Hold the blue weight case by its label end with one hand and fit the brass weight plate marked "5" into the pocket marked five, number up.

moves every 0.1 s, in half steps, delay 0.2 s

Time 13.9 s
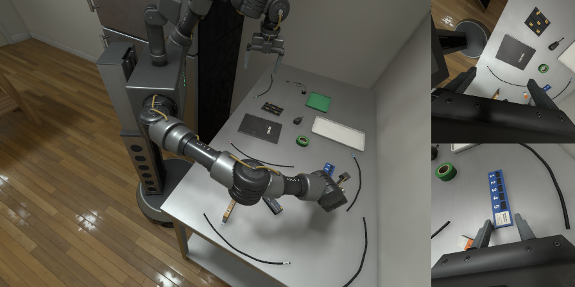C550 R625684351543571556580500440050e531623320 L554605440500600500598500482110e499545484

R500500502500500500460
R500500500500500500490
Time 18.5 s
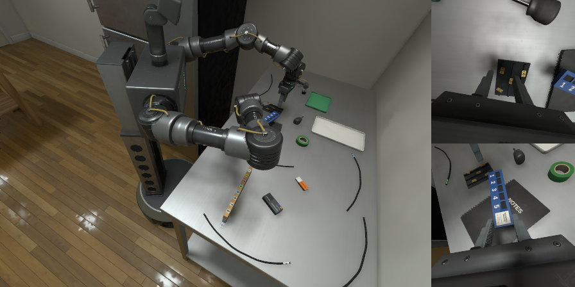C550 R568673431554571546565500424040e541609340 L608677481500600500437500423028e547598500

L500522500
L498516500
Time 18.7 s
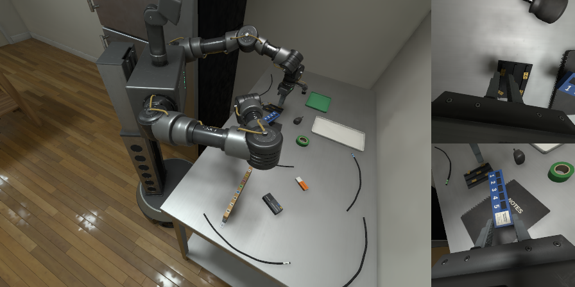C550 R568673431554571546565500424040e541609340 L609679481500600500437500423016e547600501

L500514500
L500512500
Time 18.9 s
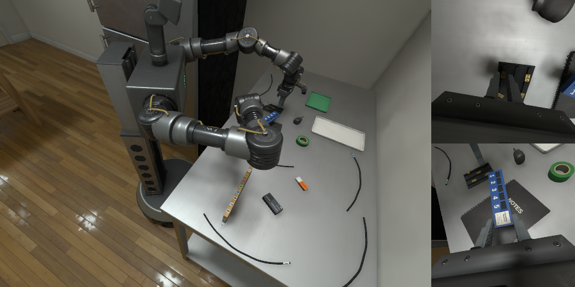C550 R568673431554571546565500424040e541609340 L609682481500600500437500423016e548601501

L500508500
L500504500e502510500
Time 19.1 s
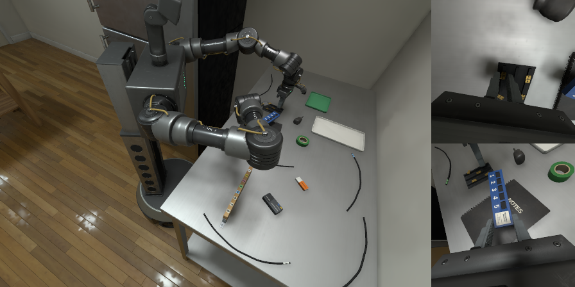C550 R568673431554571546565500424040e541609340 L609684481500600500437500423016e548602501

Le502512500
hold
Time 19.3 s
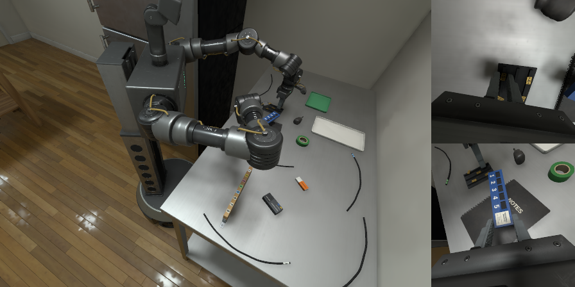C550 R568673431554571546565500424040e541609340 L609684481500600500437500423016e548603501

L500500500
hold
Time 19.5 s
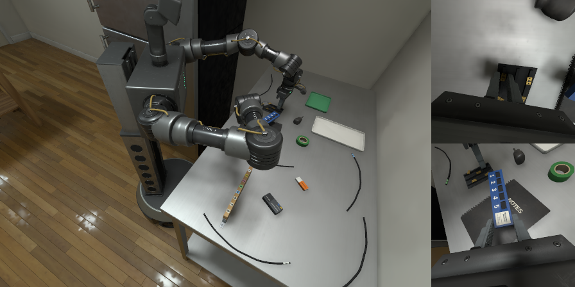C550 R568673431554571546565500424040e541609340 L609684481500600500437500423016e549604501

hold
L498500500500500500497
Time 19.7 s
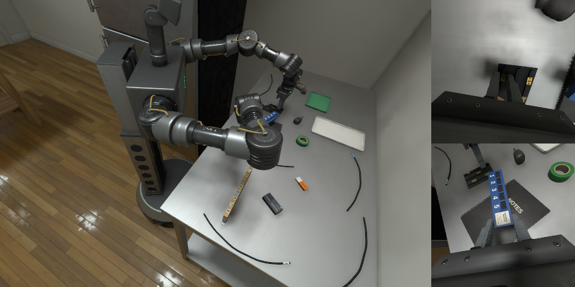C550 R568673431554571546565500424040e541609340 L609685481500600500437500423016e549604501

hold
hold
L500498502500500500497
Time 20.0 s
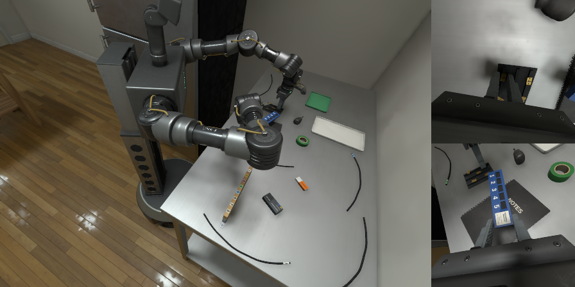C550 R568673431554571546565500424040e541609340 L609685481500600500437500423014e549604501

hold
L500500500500500500497
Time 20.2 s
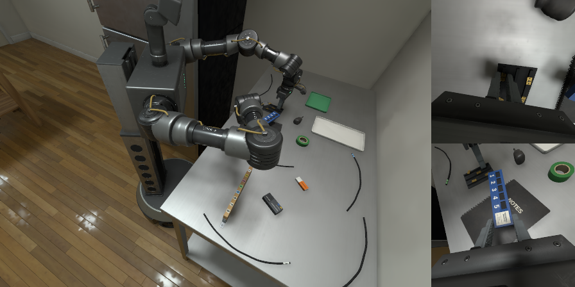C550 R568673431554571546565500424040e541609340 L609685481500600500437500423010e549604501

hold
hold
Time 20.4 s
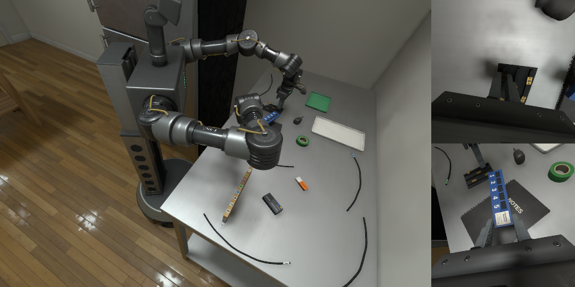C550 R568673431554571546565500424040e541609340 L609684482500600500437500423010e549604501

L500500500
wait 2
L500494500
L500486500
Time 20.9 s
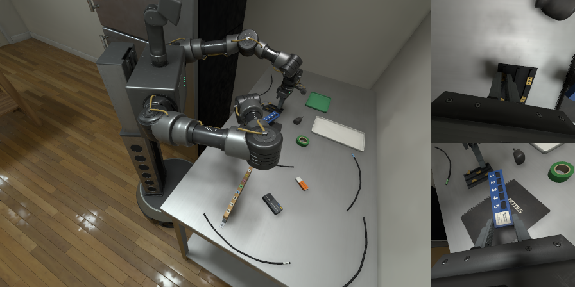C550 R568673431554571546565500424040e541609340 L609685481500600500437500423009e549604501

L500468500
L498452498
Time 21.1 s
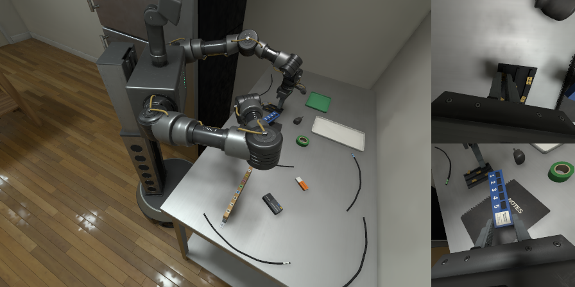C550 R568673431554571546565500424040e541609340 L609683482500600500437500423009e548603501

L491442489500490500500
L483446478500478500500
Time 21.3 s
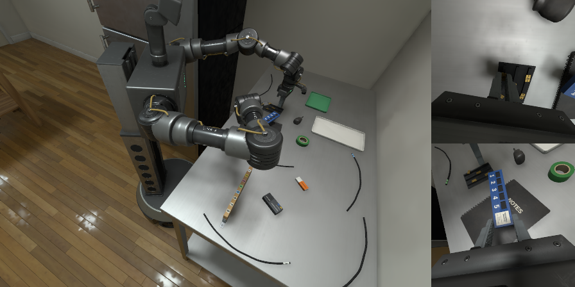C550 R568673431554571546565500424040e541609340 L609679481500600500437500423009e548601500

L471458460500458500500
L460474447500442500500e490468501
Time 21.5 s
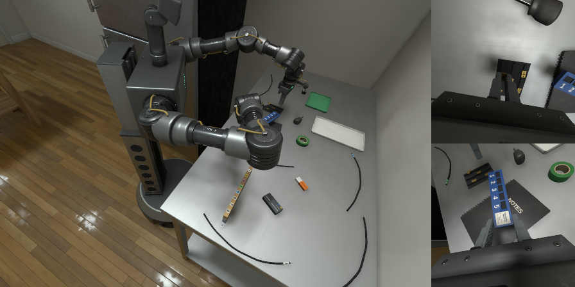C550 R568673431554571546565500424040e541609340 L607673479500600500442500419009e547597499

L451486436500432500500e490468503
L448488433500426500500e488470497
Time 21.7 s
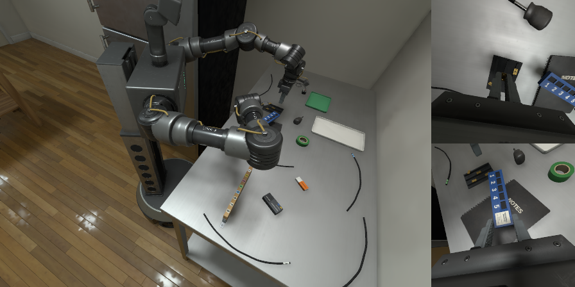C550 R568673431554571546565500424040e541609340 L605671476500600500453500412009e546596499

L446490429500424500500e487474488
L446490429500424502500e486476484
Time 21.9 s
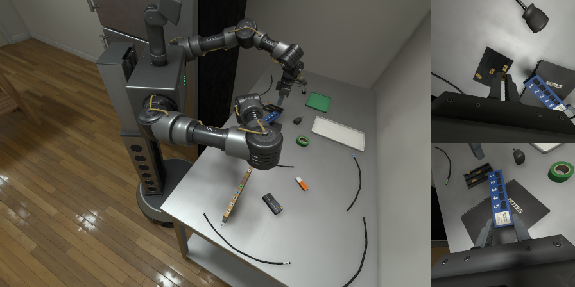C550 R568673431554571546565500424040e541610340 L599670468501600500482500402009e544591499

L446490429500424502500e489482478
L448490431500424500500e489484474
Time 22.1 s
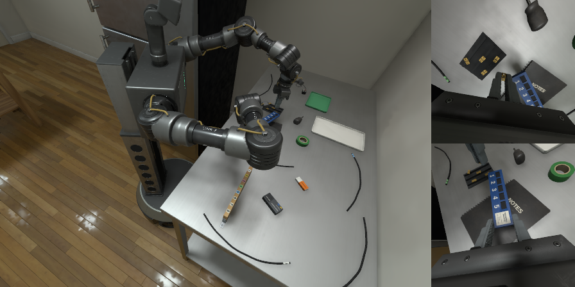C550 R568673431554571546565500424040e541609340 L593669460500600500508500400009e543589497

L448492429500428500500e488486470
L450496431498436500500e488486468
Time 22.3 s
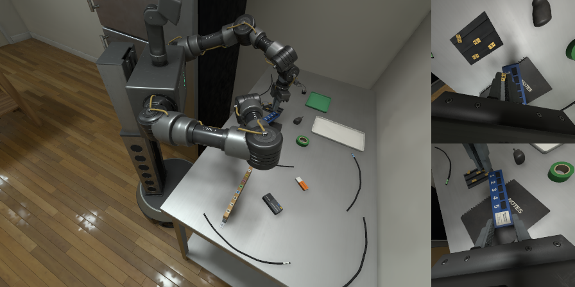C550 R568673431554571546565500424040e541609340 L590668455500600500527500404009e543588496

L453506436498452502500
L460514445500470502500
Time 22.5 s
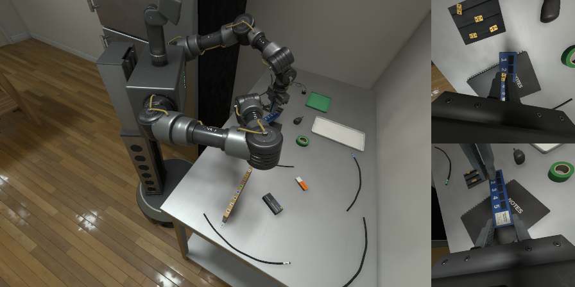C550 R568673431554571546565500424040e541610340 L583667446501600500554500416009e541586492

L469520456500486502500
L478522467
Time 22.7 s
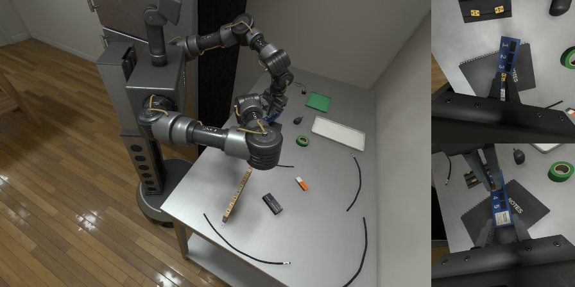C550 R568673431554571546565500424040e541609340 L579668441500600500564500423009e541587489

L486516480
L493508493
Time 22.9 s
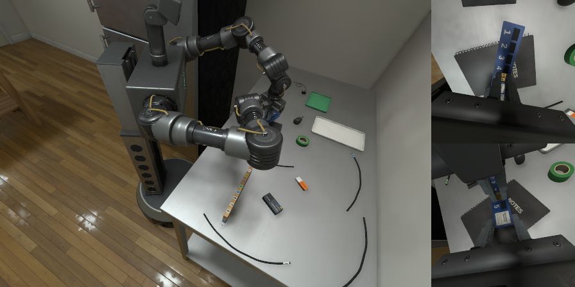C550 R568673431554571546565500424040e541609340 L577671437500600500565500424009e541588487

L498504500
hold
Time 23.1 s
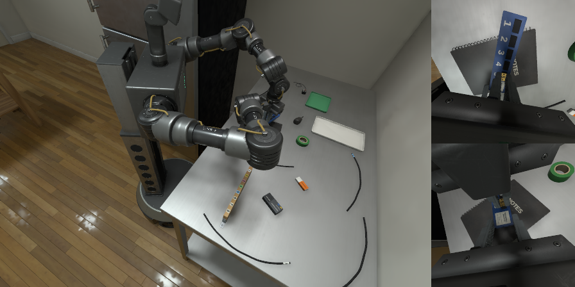C550 R568673431554571546565500424040e541609340 L576671436500600500565500424009e541589486

hold
hold
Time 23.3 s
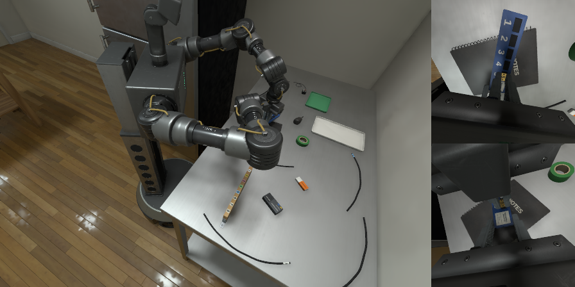C550 R568673431554571546565500424040e541609340 L576672436500600500565500424009e541589486

L500500500
L500502500
L500506498
L500506498
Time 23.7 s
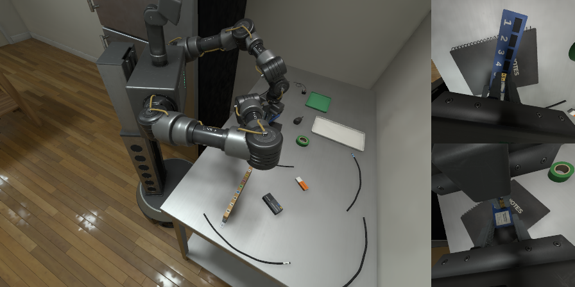C550 R568673431554571546565500424040e541609340 L576672436500600500565500424009e541589486

L500506498
hold
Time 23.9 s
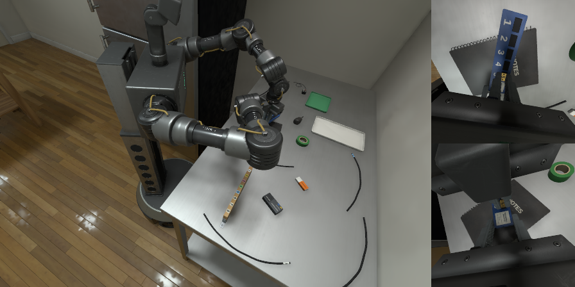C550 R568673431554571546565500424040e541609340 L576673436500600500565500424009e541590486

hold
hold
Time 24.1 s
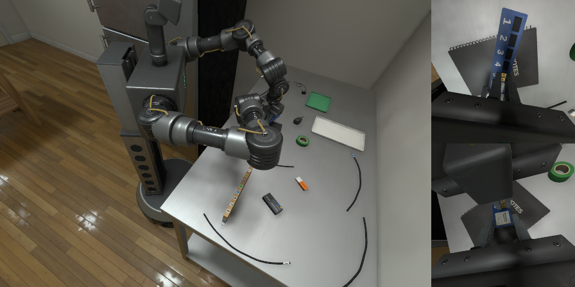C550 R568673431554571546565500424040e541609340 L576673435500600500565500424009e541590486

L500500502500500498511
hold
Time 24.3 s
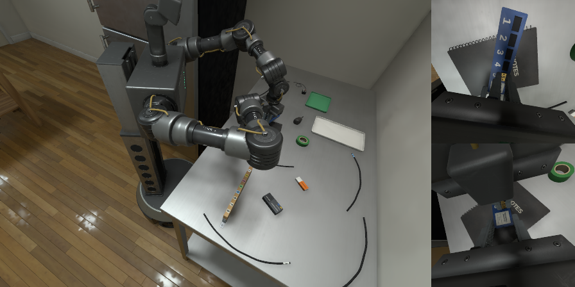C550 R568673431554571546565500424040e541609340 L576673435500600500565500424009e541590486

hold
hold
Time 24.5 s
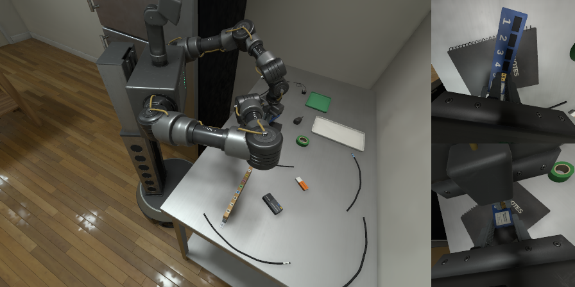C550 R568673431554571546565500424040e541609340 L576673436500600500565500424009e541590486

hold
L498498500
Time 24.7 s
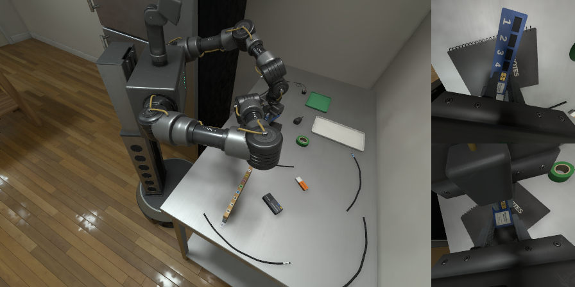C550 R568673431554571546565500424040e541609340 L576673436500600500565500424020e541590486

L498494500
L500484500
L502476502500500500508
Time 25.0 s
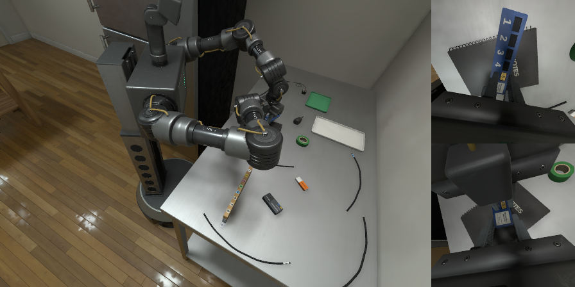C550 R568673431554571546565500424040e541609340 L576673436500600500565500424020e541590486

L502470502e488476497
L504470502e483468494
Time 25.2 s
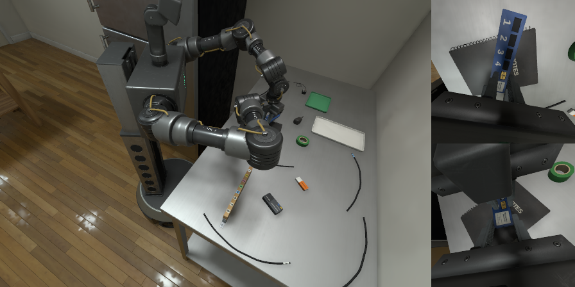C550 R568673431554571546565500424040e541609340 L576671436500600500565500424020e541589486

L502474502
L502482502
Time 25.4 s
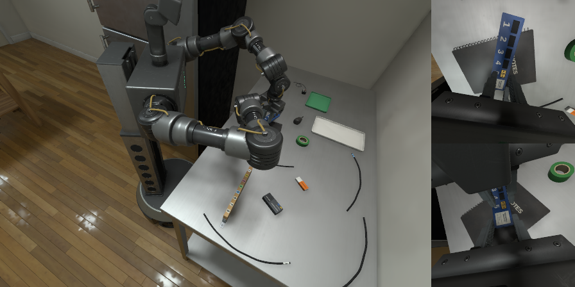C550 R568673431554571546565500424040e541609340 L577668436500600500565500424028e539585485

hold
hold
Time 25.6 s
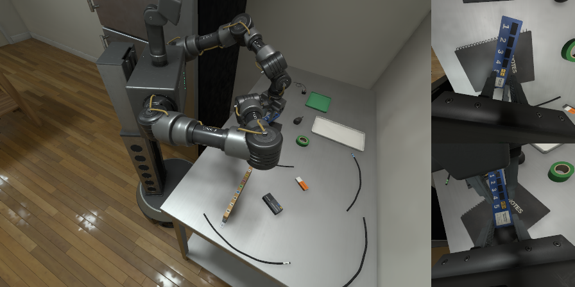C550 R568673431554571546565500424040e541610340 L577666436501600500565500424028e538584485

L500498500
L498498500
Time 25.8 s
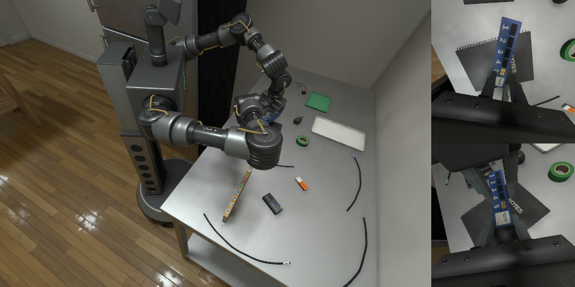C550 R568673431554571546565500424040e541609340 L577665436500600500565500424028e538584485

hold
L500494502
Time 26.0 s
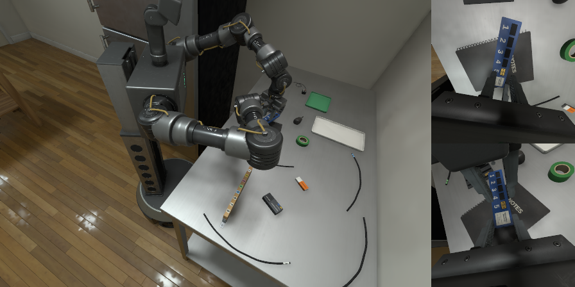C550 R568673431554571546565500424040e541609340 L577665436500600500565500424028e538584485

L505486505
L509470509
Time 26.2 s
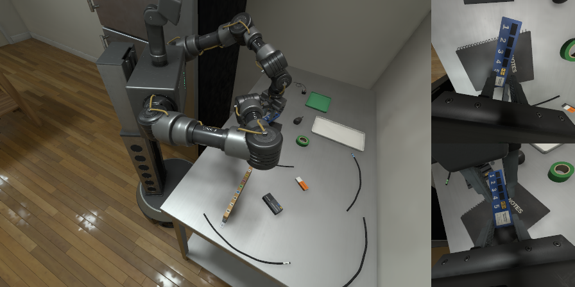C550 R568673431554571546565500424040e541609340 L577665436500600500565500424028e538583485

L512452518
R503498494 L507442529
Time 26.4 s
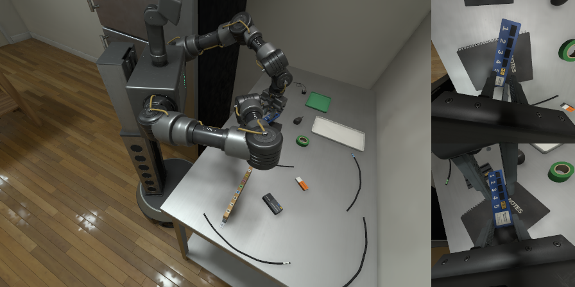C550 R568673431554571546565500424040e541609340 L578663437500600500565500424028e537582485

R512498485500498500500 L499442544
R526498469 L485456557e483452554
